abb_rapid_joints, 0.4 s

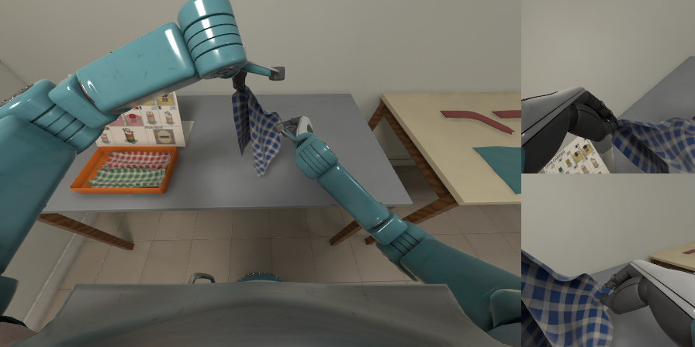R joints 33 18 -44 116 -14 -74 107, 556 -68 238, 58 55 -60, 74 -66 12, 0, tips 17 48 122, 23 55 126, 4 50 124. L joints 88 20 -70 109 29 -101 74, 553 52 384, 36 2 -93, -93 -5 -36, 0, tips 17 -47 122, 22 -58 127, 5 -48 123. Torso joints 347. Base. Head 0 55. Camera 127 0 612, 57 0 -82, 0 -100 0
T_ROB_R: MoveAbsJ [32.6,18.3,-43.8,115.9,-13.6,-74.5,107.0], vmax, fine, tool0;
T_ROB_R: g_MoveTo 0.0;
T_ROB_R: Set_thumb [17.2,48.0,121.7];
T_ROB_R: Set_index [22.9,55.5,125.6];
T_ROB_R: Set_middle [4.5,50.4,123.5];
T_ROB_L: MoveAbsJ [88.1,20.2,-69.7,109.3,29.2,-100.7,74.1], vmax, fine, tool0;
T_ROB_L: g_MoveTo 0.0;
T_ROB_L: Set_thumb [17.1,-46.5,121.9];
T_ROB_L: Set_index [21.8,-58.0,126.6];
T_ROB_L: Set_middle [5.0,-48.5,122.9];
Set_torso [346.5];
Set_base [0.0,0.0,0.0];
Set_head [0.0,55.1];

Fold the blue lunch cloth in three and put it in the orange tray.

T_ROB_R: MoveAbsJ [39.4,21.7,-42.9,117.8,-0.9,-81.0,96.2], vmax, fine, tool0;
T_ROB_R: Set_thumb [19.0,68.9,110.6];
T_ROB_R: Set_index [19.4,35.2,116.1];
T_ROB_R: Set_middle [4.9,44.1,120.2];
T_ROB_L: MoveAbsJ [87.0,22.7,-69.5,111.2,29.4,-98.5,72.9], vmax, fine, tool0;
T_ROB_L: Set_thumb [19.3,-68.8,110.1];
T_ROB_L: Set_index [18.9,-34.0,115.2];
T_ROB_L: Set_middle [4.9,-44.4,120.5];
Set_head [0.0,55.0];
